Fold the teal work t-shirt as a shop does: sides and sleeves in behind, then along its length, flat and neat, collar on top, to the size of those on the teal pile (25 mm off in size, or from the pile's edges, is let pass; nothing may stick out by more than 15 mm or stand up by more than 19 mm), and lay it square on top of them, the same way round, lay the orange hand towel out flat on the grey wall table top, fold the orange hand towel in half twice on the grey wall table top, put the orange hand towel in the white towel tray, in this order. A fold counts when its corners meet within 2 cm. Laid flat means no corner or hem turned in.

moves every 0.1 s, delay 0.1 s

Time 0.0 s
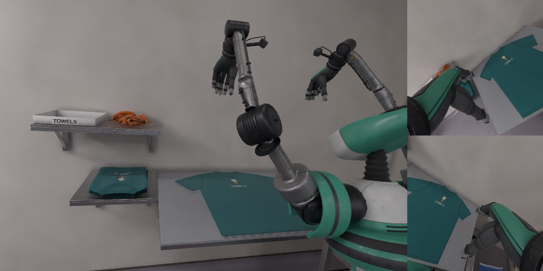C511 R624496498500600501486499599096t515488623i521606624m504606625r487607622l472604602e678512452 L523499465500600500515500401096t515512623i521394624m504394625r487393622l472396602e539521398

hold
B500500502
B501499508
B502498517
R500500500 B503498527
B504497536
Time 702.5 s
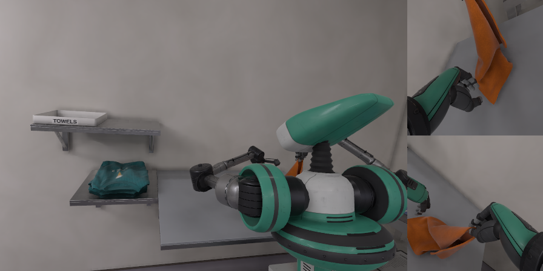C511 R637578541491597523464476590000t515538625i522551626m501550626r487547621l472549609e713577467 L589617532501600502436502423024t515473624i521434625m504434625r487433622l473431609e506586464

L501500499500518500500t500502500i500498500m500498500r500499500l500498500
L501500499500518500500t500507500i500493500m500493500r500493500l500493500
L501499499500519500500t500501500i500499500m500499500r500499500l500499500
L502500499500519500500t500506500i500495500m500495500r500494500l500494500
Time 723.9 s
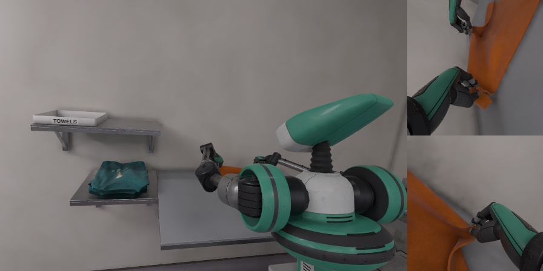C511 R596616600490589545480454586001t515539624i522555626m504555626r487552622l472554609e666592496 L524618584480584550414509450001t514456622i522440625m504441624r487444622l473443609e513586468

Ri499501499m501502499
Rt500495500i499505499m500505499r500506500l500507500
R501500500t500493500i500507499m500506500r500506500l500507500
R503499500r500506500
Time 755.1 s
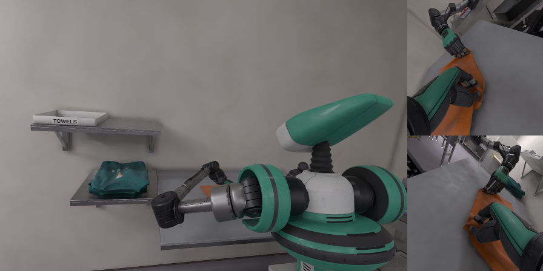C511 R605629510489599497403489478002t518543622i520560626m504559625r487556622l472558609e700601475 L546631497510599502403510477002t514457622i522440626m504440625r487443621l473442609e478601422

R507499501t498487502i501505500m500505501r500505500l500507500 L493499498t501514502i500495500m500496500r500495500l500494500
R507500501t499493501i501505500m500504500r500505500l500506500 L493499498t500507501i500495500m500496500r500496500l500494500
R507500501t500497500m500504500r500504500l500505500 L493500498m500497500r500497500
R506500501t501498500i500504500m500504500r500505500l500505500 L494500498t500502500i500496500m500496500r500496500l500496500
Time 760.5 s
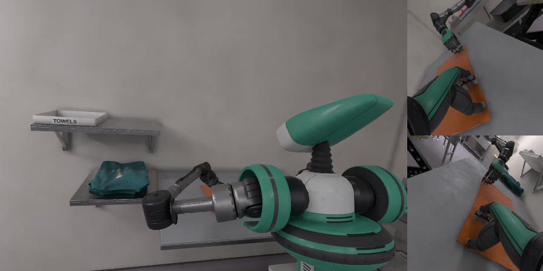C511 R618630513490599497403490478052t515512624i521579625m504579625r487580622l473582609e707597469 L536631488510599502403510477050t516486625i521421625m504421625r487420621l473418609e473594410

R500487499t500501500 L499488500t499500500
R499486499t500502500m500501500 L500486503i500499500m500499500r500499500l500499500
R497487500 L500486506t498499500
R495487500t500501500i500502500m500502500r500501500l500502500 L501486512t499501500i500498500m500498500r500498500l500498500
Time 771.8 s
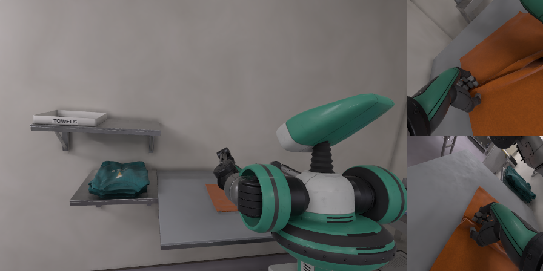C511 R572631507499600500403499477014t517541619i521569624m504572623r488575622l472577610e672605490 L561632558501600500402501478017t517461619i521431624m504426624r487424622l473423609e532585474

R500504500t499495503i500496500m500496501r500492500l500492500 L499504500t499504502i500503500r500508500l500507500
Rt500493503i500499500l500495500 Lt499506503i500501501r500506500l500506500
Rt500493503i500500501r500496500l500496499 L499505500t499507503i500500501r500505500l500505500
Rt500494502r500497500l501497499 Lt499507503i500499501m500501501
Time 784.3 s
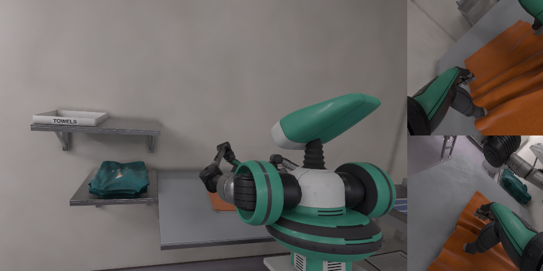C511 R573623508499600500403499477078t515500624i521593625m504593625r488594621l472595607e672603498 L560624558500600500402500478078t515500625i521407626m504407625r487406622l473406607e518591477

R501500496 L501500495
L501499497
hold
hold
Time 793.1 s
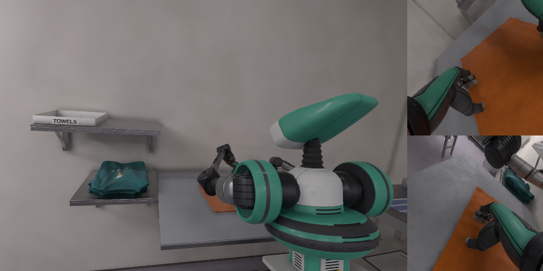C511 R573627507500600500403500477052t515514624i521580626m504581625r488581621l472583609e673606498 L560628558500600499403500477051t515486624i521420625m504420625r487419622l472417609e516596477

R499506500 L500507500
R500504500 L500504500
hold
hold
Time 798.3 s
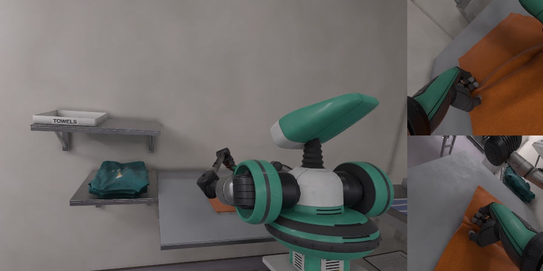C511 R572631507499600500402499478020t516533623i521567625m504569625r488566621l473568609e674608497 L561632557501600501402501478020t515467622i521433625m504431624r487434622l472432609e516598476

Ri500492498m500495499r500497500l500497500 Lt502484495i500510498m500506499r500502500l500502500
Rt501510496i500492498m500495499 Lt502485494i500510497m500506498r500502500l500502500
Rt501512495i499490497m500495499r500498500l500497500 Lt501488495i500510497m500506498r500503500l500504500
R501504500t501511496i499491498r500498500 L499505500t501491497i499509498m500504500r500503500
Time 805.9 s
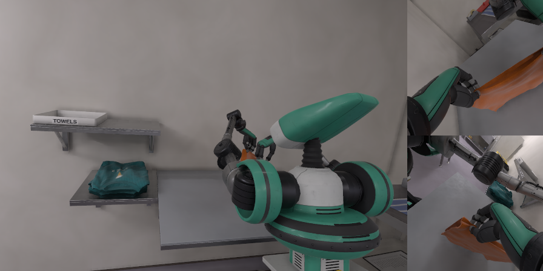C511 R581576509500600500402500478002t518544622i523561626m504560626r488554622l472556609e666583507 L570578560500600500403500478001t516456622i520439626m504442625r487446622l473445609e531564484

hold
hold
hold
hold
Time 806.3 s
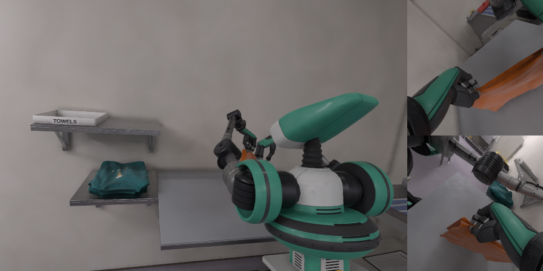C511 R581577509500600500402500478002t518544622i523561626m504560626r488554622l472556609e666583507 L570578560500600500403500478001t516456622i520439626m504442625r487446622l473445609e531564484

hold
hold
hold
hold
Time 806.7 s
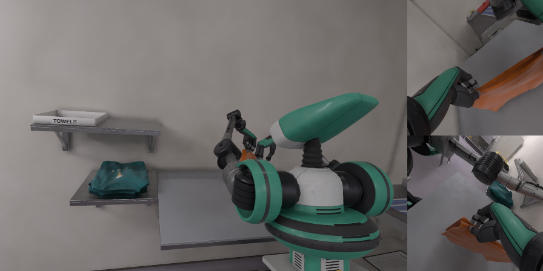C511 R581577509500600500402500478002t518544622i523561626m504560626r488554622l472556609e666583507 L570578560500600500403500478001t516456622i520439626m504442625r487446622l473445609e531564484

hold
hold
hold
hold
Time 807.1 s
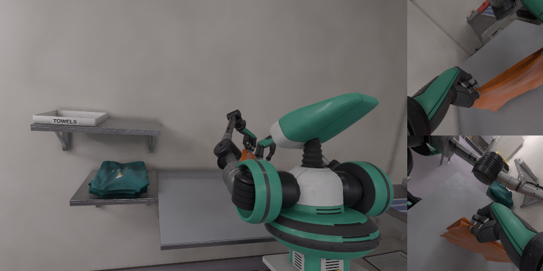C511 R581577509500600500402500478002t518544622i523561626m504560626r488554622l472556609e666583507 L570578560500600500403500478001t516456622i520439626m504442625r487446622l473445609e531564484

hold
hold
hold
hold
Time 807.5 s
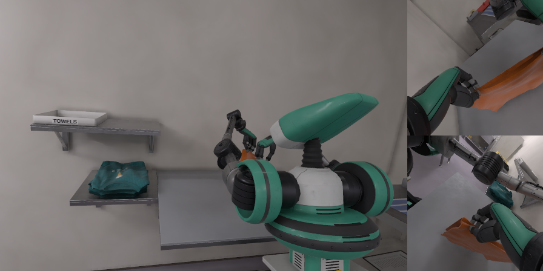C511 R581577509500600500402500478002t518544622i523561626m504560626r488554622l472556609e666583507 L570578560500600500403500478001t516456622i520439626m504442625r487446622l473445609e531564484

hold
hold
hold
hold
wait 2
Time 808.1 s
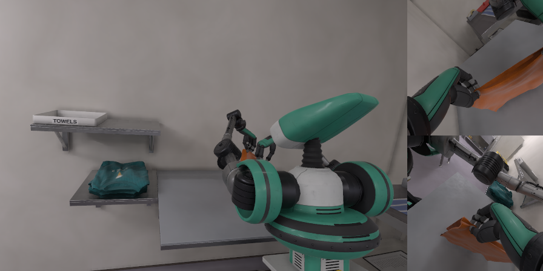C511 R581577509500600500402500478002t518544622i523561626m504560626r488554622l472556609e666583507 L570578560500600500403500478001t516456622i520439626m504442625r487446622l473445609e531564484

hold
hold
hold
hold
hold
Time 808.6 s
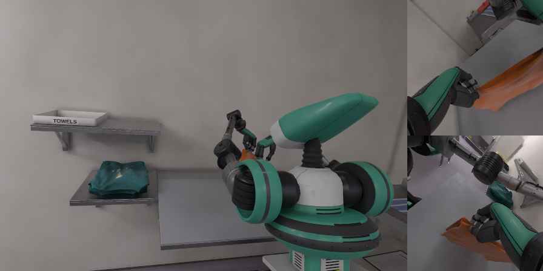C511 R581577509500600500402500478002t518544622i523561626m504560626r488554622l472556609e666583507 L570578560500600500403500478001t516456622i520439626m504442625r487446622l473445609e531564484

hold
R499502499 L499501499
R497504499 L497503498500500499500
R494507498 L494507498
R491509497500500499500 L491510498500500498500
R488511496500500498500 L488510497500500498500
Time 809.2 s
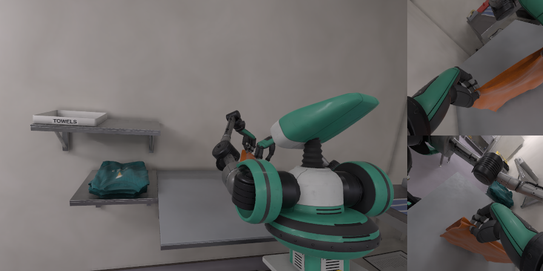C511 R580578508500600500402500478002t518544622i523561626m504560626r488554622l472556609e666584507 L569579559501600500403501478001t516456622i520439626m504442625r487446622l473445609e529566484

R484511496501500497500 L483510496500500497500
R481509496501500496500 L480509495501500496500e476516496
R478508495501500496500 L478508495501500495500
R478508495501500496500 L478508495501500496500
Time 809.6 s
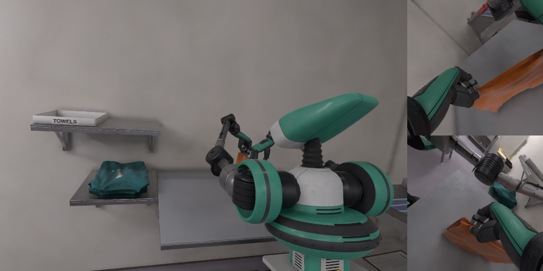C511 R574582507504600501403504478002t518544622i523561626m504560626r488554622l472556609e661584508 L563584558505600501403505478001t516456622i520439626m504442625r487446622l473445609e522573483

R479509495501500496500 L479509495500500496500
R480509495501500496500 L480510496500500496500
R480510495501500496500 L480511496501500496500
R480511495501500496500 L479511496501500496500
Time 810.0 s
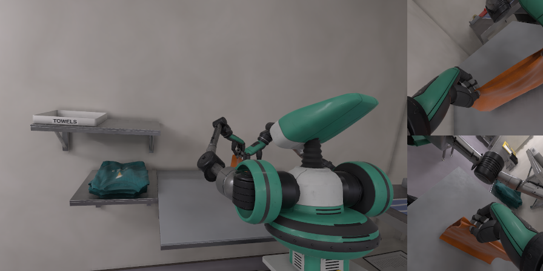C511 R566586505510599502403510478002t518543622i523560625m504560625r488554622l472556609e653583510 L554587556510599502403510478001t516456622i520438626m504441625r487446622l473445609e514579480

R480512495501500497500 L479511495501500496500
R481512495501500497500 L481512496500500496500
R482512495501500497500 L482513496500500496500
R482513496501500496500 L482513496501500496500
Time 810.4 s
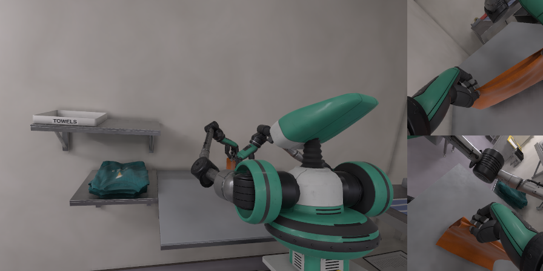C511 R558591503515599503404516478002t518543622i523560625m504559625r488554622l472556609e645582510 L546592554516599503404516478001t516456622i520438626m504441625r487446622l473445609e508584477

R482514496501500496500 L482513496501500496500
R482514496501500496500 L482515496501500496500
R483515495501500497500r500499500 L482516496500500497500
R484516496502500497500m501490496e485498498 L483516497501500497500
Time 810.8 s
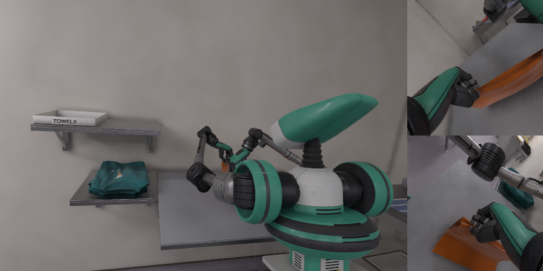C511 R551597502521598504405521478002t518543622i523560625m504559625r488554622l472556609e638582509 L539598552521598505405522478001t516456622i520438626m504441625r487446622l473445609e504590473

R484516496501500497500e485498498 L484516497501500496500
R484516496501500496500 L484516497501500496500
R484517496501500496500t501527486l500499500 L483516496500500496500
R484516496501500497500 L484517496500500496500e492506491
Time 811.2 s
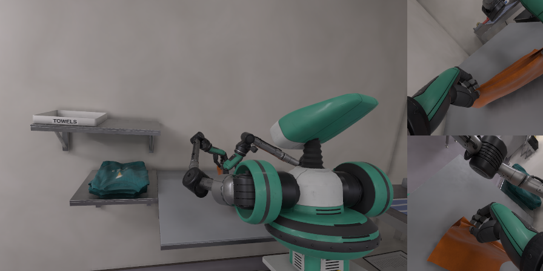C511 R544603500526596505406527479002t518543623i523560625m505559625r488553622l472556609e631581508 L533604551526596506406527479001t516455622i520438626m504441625r487446622l473445609e501594470

R484516495501500497500 L484517496501500496500
R485516496501500497500e485494496 L485517497501500497500
R485518496501500496500e486490496 L485518497501500497500
R485517497501500496500e486488496 L485518497500500496500
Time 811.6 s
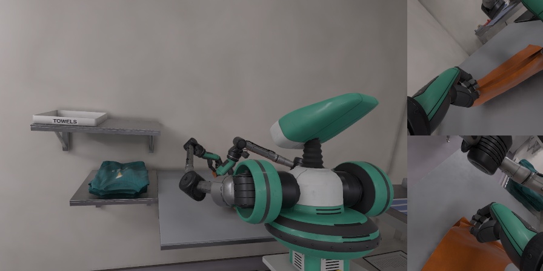C511 R538610499531595506407532479002t518543623i523560625m505559625r488553622l472555609e624581506 L527611549531595507408532479001t516455621i520438626m504441625r487446622l473445609e498597466

R485517496501500497500e485488495 L485518497501500496500
R487518497501500497500e486489495 L486518497501500496500
R488518497501500497500e486489494 L487518497501499496500
R488519497501500497500e486490494 L488519497500500496500
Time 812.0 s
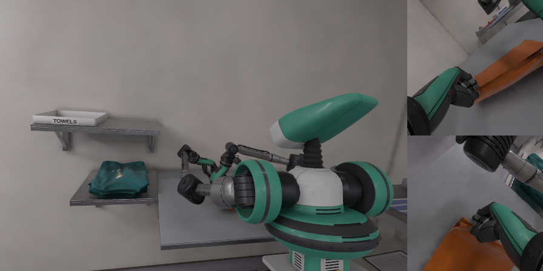C511 R532617497536593507409537479002t518542623i523560625m505558625r488553622l472555609e619576503 L521619548536593508409537480001t516455621i520438626m504441625r487446622l473445609e497600464

R489518497501500497500i497481493e485492493 L489519497501500497500
R491516498501500497500e486497493 L492516498501500497500
R493512498501500498500 L493512498
R496509498501500499500t502529485i497481492m500490496r500499499 L496509499500500498500
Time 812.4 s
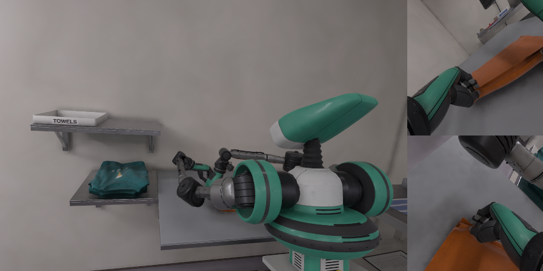C511 R528625496541591509411542480002t518542623i523559626m505558625r488553622l472555609e612573500 L516626547541591509412542480001t516455621i520438626m504441625r487446622l473445609e496602463

R498505499501500499500l500499500 L498505500
L500502500
Rr500499500
Ri500480492
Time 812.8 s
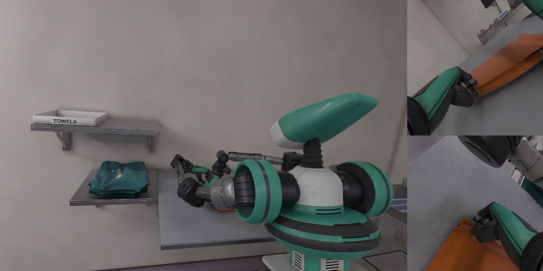C511 R527628496542590510412543480002t516542623i520559626m504557625r488552621l472554609e610574499 L515629547543590509412544480001t516455621i520438626m504441625r487446622l473445609e497603463

hold
R500500500
hold
Rt501530484
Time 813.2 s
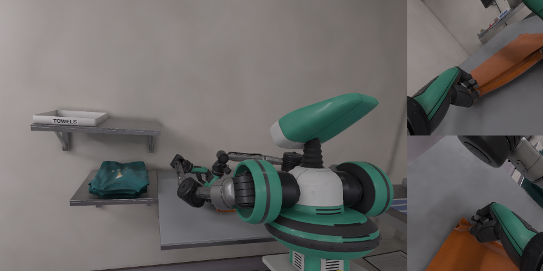C511 R527628496542590510412543480002t519541623i525558626m504557625r488552621l472554609e610574499 L515629547542590509412543480001t516455621i520438626m504441625r487446622l473445609e497603463

R499500499 L499500500
R498501499 L498501501
R498502499 L497502501
R498502500 L497501500
R497501499t500527487i495483493m500492496r499500500 L497501499t502479490i500520493m501508497l500499500
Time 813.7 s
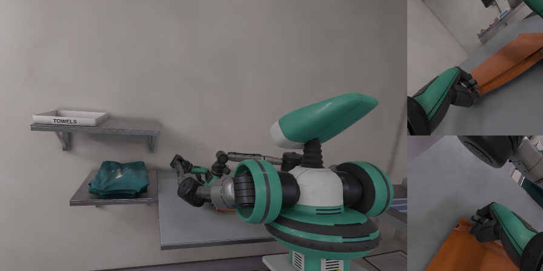C511 R526628496542590510412543480002t519541623i525558626m504557625r488552621l472554609e610574499 L515629547543590509412544480001t516455621i520438626m504441625r487446622l473445609e497602463

R496500499t498513494i496491496m500497498r500504500l500505500 L496500499t501492497i500512496m500504498r500496500l499496500
R495499498t497497500i497500499m500502499r500508500l500507500 L494500499t499509502i500502499m500498500r500492500l499491500
R494498498t498485501i499508500m501510500r500512500l499513500 L493498499t498518503i499495499m500492500r500490499l500491500
R492497498t498490501i499502500m501504500r500507500l500507500 L492497498t498515503i499499499m500497500r500494500
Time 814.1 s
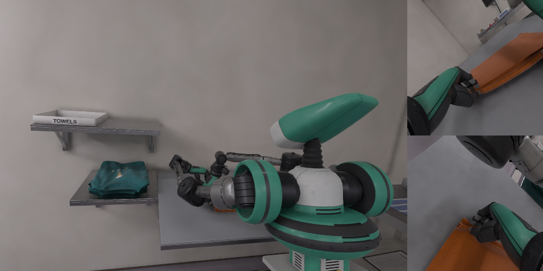C511 R524628496542590510412543480003t517540623i522559626m504558625r488555621l472557609e608574498 L513630547543590509412544480003t517457622i521438626m504440625r487443622l472441609e497602463

R490496498t498487501i499508500m500508501r500509500l500508500 L490496498500500501500t499515501i500493500m500493500r500492500l500492500
R489494497499499501500t499492500i500506500m500506500r500507500l501507500 L489495498500500502500t500507500i500495500m500495500r500493500l500493500
R490493498499499502500t500495500 L490492498500500502500
R491489498499500504500m500502500r500503500 L491489497499500503500m500498500
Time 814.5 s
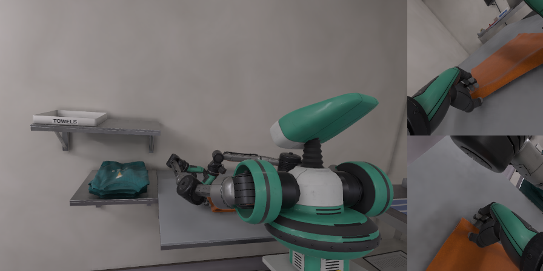C511 R521627495542590509412543480026t515526624i521567625m504567625r488567621l472568609e604574495 L509628546542590510412543480028t515475625i521433625m504433625r487433622l472430609e496600463

R493485499500501505500 L493485498499500505500
R496479499499500506500 L496479499499500506500
R500475500499500507500e512488508 L500474500499500507500
R503472501498500508500e516482510 L503471500498501508500
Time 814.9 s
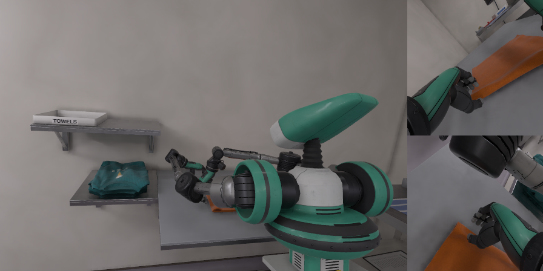C511 R517621494536593508410537479030t515524624i521569626m504569625r487570621l472572609e604573495 L506623545536593508410537479030t515476624i521431625m504431625r487430621l473428609e494597463

R507471502498500508500e521479511 L507471501498501509500
R508474502498500508500e523481511 L508473502499500508500
R509479502498500507500e522486510 L509479502499500507500
R507487501499500505500e514493507 L506486501499500504500
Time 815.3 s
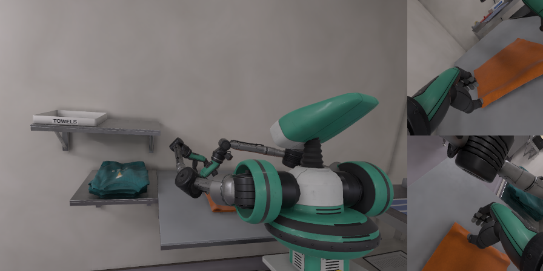C511 R519610495525597506406526478030t515524624i521569626m504569625r487570621l472572609e612565500 L507612545525597506406526479030t515476624i521431625m504431625r487430621l473428609e494592465

R503493501e508497503 L503493501499500502500
Re501499500 L501499499
L500500499500500500500
L500499500
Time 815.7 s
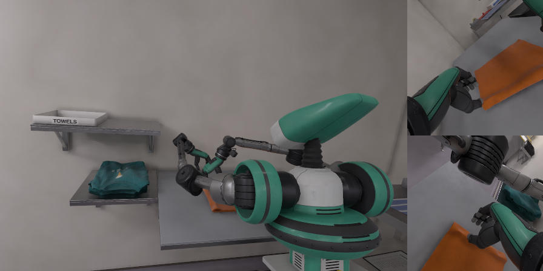C511 R521607495521598505405522478030t515524624i521569626m504569625r487570621l472572609e616563501 L509608546521598504405522478030t515476624i521431625m504431625r487430621l473428609e494590466

hold
hold
hold
B495503500
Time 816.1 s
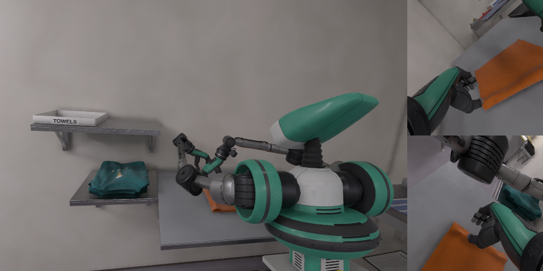C511 R521607495521598505405522478030t515524624i521569626m504569625r487570621l472572609e616563501 L509608546521598505405522478030t515476624i521431625m504431625r487430621l473428609e494590466

B487509500
B477516499
B468521499
B460526500
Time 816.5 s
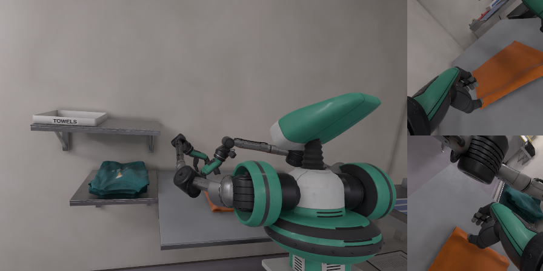C511 R518607489521598505405522478030t515524624i521569626m504569625r487570621l472572609e614563496 L507608540521598504405522478030t515476624i521431625m504431625r487430621l473428609e492590461

B456529500
B454531499
B453531499
B454531499
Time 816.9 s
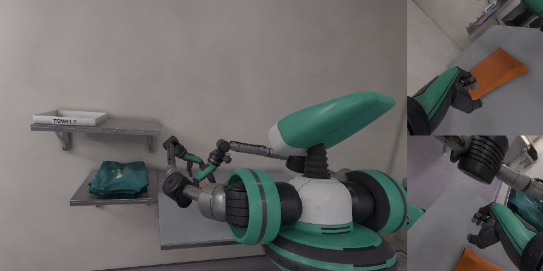C511 R511607468521598505405522478030t515524624i521569626m504569625r487570621l472572609e607563477 L499608519521598505405522479030t515476624i521431625m504431625r487430621l473428609e485590442

B458528500
B464524500
B472518500
B482512499
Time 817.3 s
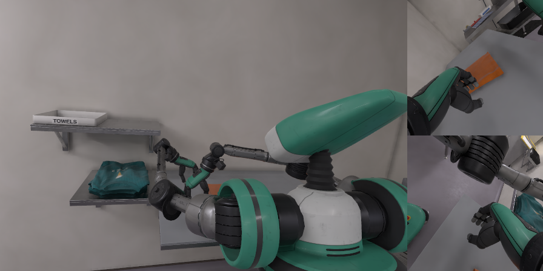C511 R504607449521598505405522478030t515524624i521569626m504569625r487570621l472572609e600563458 L492608500522598505405522479030t515476624i521431625m504431625r487430621l473428609e478590422

hold
hold
hold
R504500501
